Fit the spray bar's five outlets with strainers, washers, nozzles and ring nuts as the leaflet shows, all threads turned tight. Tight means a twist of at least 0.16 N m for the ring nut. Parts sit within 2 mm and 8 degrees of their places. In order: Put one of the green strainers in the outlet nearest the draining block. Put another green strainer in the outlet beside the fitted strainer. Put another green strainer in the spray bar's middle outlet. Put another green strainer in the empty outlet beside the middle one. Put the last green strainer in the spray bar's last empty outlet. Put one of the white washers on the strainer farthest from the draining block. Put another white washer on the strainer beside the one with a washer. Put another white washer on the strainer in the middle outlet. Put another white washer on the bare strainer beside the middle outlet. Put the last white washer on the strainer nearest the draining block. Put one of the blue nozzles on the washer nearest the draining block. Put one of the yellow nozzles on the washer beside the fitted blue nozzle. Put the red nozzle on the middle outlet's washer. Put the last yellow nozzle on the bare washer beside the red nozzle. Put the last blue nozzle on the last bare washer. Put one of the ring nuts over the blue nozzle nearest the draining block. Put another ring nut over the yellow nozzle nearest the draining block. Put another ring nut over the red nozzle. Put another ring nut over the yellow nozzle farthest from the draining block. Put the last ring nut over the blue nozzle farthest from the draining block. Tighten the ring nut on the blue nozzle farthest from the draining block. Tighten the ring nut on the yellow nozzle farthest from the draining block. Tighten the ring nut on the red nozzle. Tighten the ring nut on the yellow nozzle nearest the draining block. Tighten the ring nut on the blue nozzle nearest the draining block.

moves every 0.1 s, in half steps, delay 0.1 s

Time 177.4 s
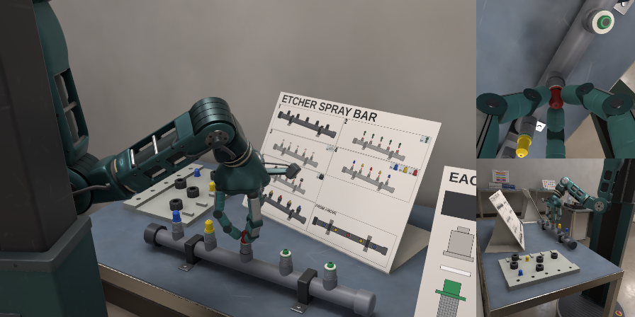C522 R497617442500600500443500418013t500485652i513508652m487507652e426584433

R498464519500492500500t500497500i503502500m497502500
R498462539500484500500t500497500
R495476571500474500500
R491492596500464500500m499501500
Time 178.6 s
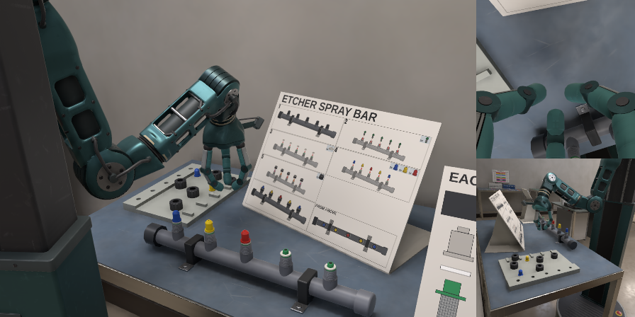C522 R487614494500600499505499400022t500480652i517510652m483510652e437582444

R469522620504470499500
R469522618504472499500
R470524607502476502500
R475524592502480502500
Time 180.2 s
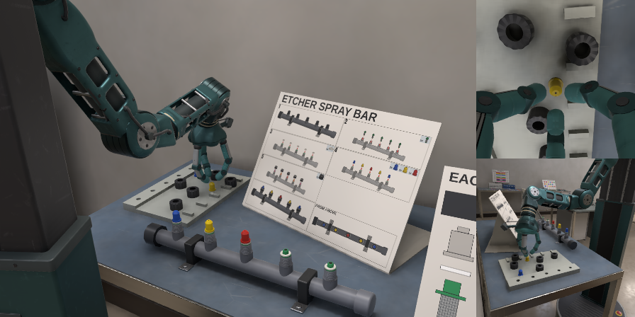C522 R475630537500600500539500408022t500480652i517510652m483510652e445574467

R500520500
R500512500
hold
hold
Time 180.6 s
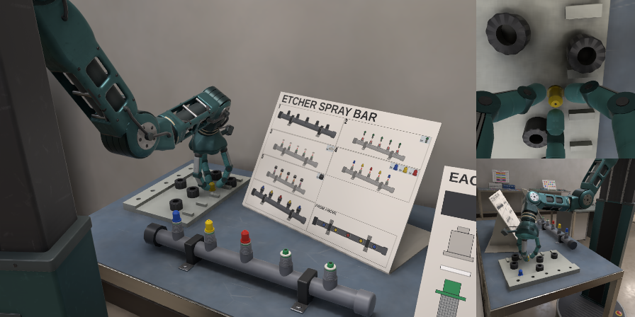C522 R475634537500600500539500408022t500480652i517510652m483510652e445574467

hold
Rt500505500i496497500m504498500
hold
Rt500505500i496497500m504498500
Rt500505500i495497500m504498500
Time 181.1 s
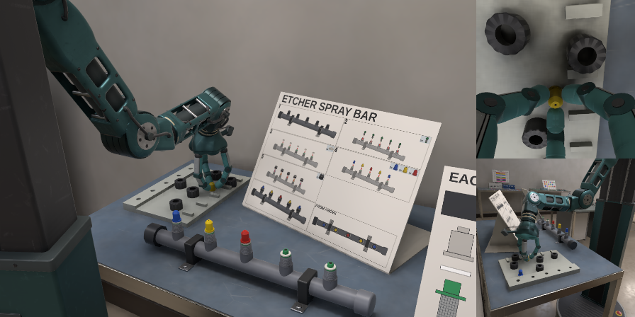C522 R475634537500600500539500408015t500485652i514508653m486508652e445574467

Rt500505500i495497500m504498500
Rt500501499i498499499m502499499
Rt500504497i494496496m506497496
Rt500508495i490494493m510494494
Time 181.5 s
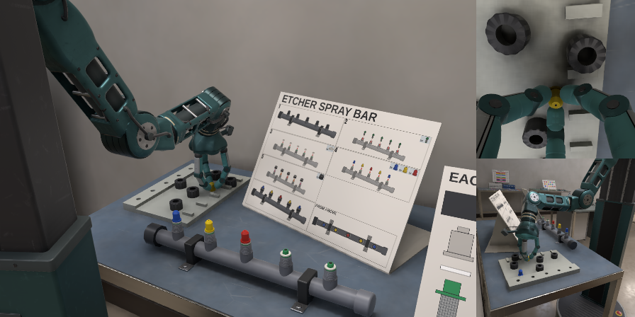C522 R475634537500600500539500408012t500486653i512507653m488507653e445574467

Rt500509496i489493493m511494494
hold
hold
R500488500t500508496
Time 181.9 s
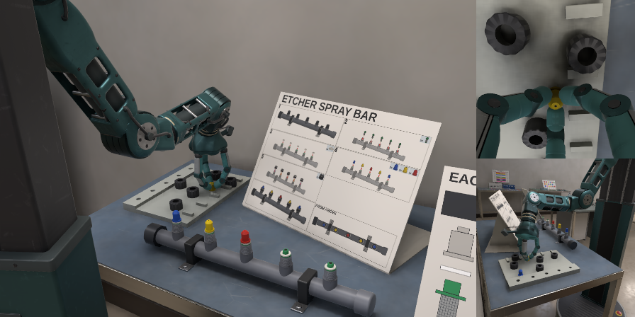C522 R475634537500600500539500408010t500487652i511507652m488507652e445574467

R501476496
R509470475500504500500
R518472451500510500500
R526472425500516500500
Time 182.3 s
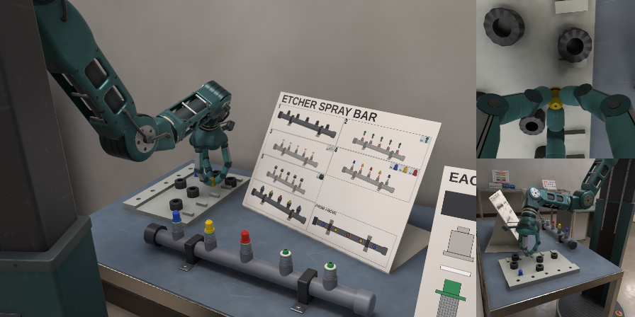C522 R476629534500600500537500407010t500487652i511507652m488507652e444575465

R535472406500520500500
R538472395498524500500
R541472390498528500500
R542474386498530500500
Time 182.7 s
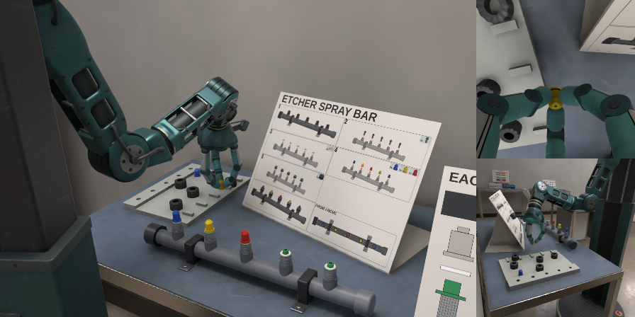C522 R483624516500600501524501403010t500487652i511507652m488507652e441579453

R542476384498532500500
R540476385498534500500
R542476384498536500500
R542476384498538500500
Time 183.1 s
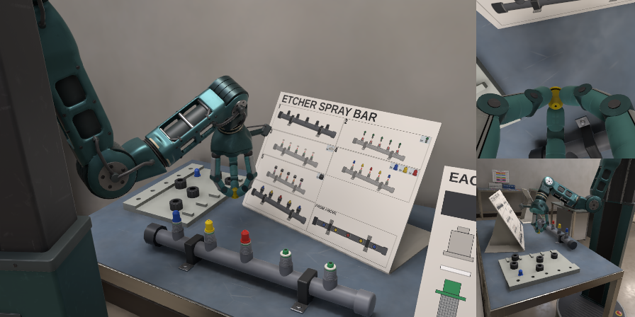C522 R493618489500600501498501400010t500487652i511507652m488507652e438582443

R544478386498540500500
R544478386498540500500
R542478384498540500500
R542480384498540498500
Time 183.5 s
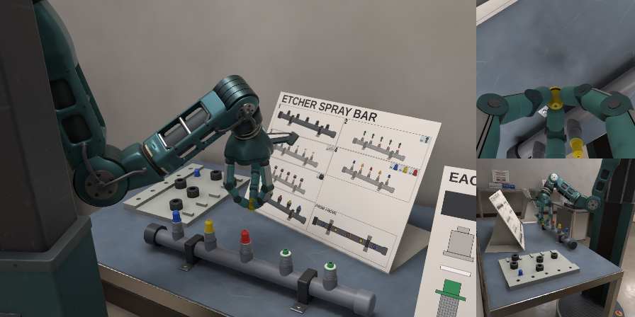C522 R502613464500600501469501405010t500487652i511507652m488507652e437582437

R542482384496540499500
R540484393496536501500
R536486406498530500500
R529492426498524500500
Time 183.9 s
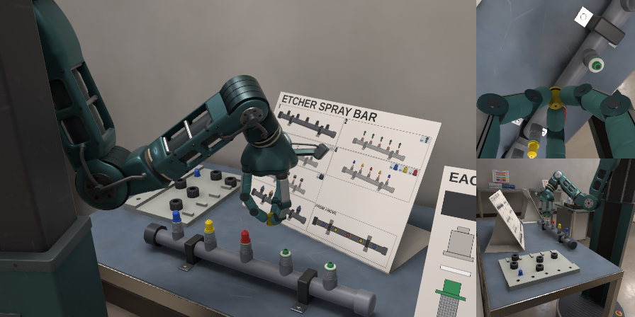C522 R510609441500600501444500417010t500487652i511507652m488507652e442582432

R521498446498518500500
R513504466498510498500
R507508484498504498500
R501506496500502500500
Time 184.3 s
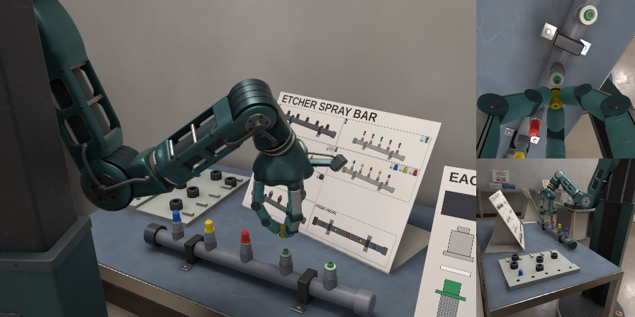C522 R514609431500600500435500424010t500487652i511507652m488507652e445581429

hold
hold
R502514500
R502526500
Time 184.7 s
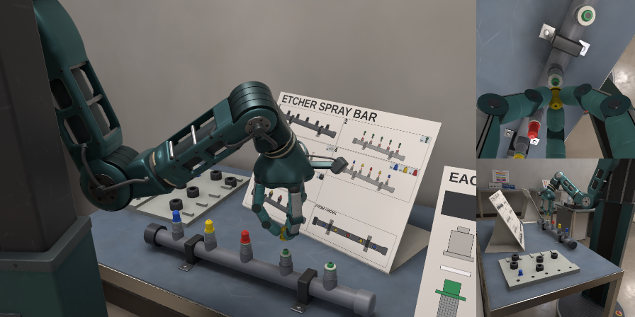C522 R514609430500600500435500424010t500487652i511507652m488507652e445581428

R500526500
R500520502
R500516502
R500514500
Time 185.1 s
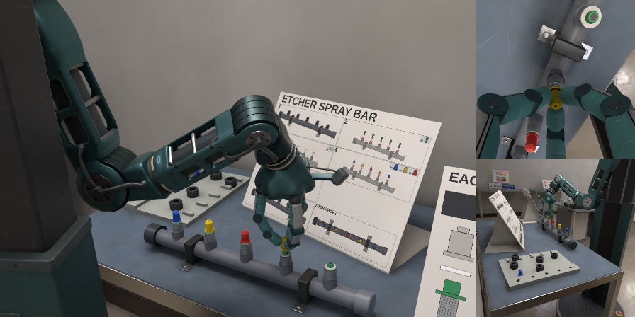C522 R515615430499600500435500424010t500487652i511507652m488507652e444581429

R500512500
R498510500
hold
hold
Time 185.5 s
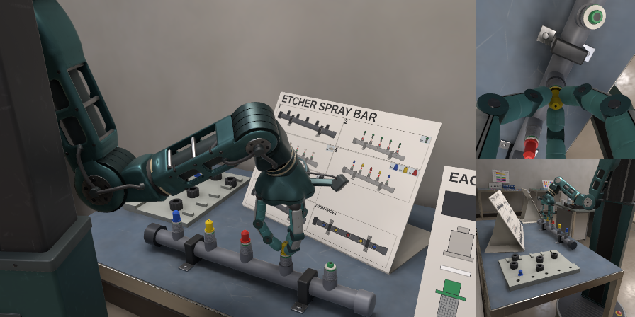C522 R515617430500600500435500424010t500487652i511507652m488507652e443581429

R500502500500502500500t500506497i493495496m507495496
R500500500500504500500t500502499i497498499m502498499
R500500500500504500500t500499500i501500500m499500500
R500500500500504500500t500499500m499501500
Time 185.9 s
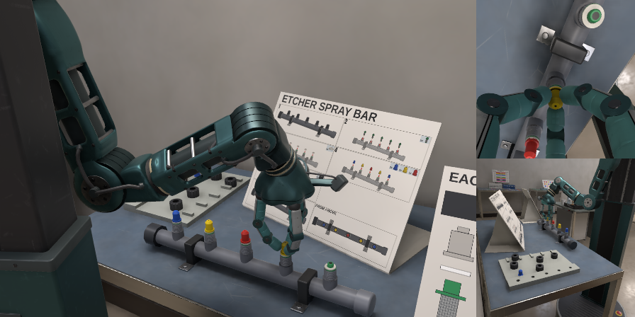C522 R515617430500600500433500425011t500486652i512507653m488507652e442581429

R500490500t500498500i501501500m498501500
R500476502t500498500i502501500m498501500
R495460515500498500500t500496500i504502500m497502500
R485456536500494500500
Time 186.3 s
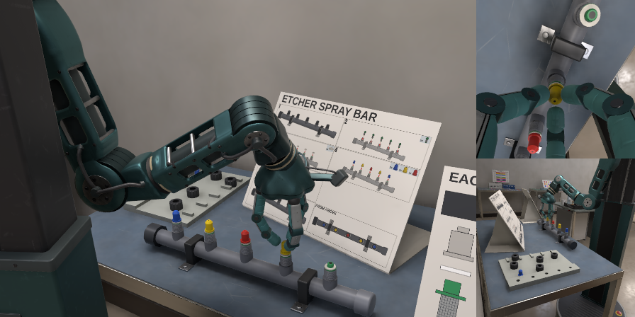C522 R515614431500600500432500426016t500484652i514508653m486508652e443581429

R474464565500488500500
R465478592500482500500
R459490610500476500500
R456498616500474500500
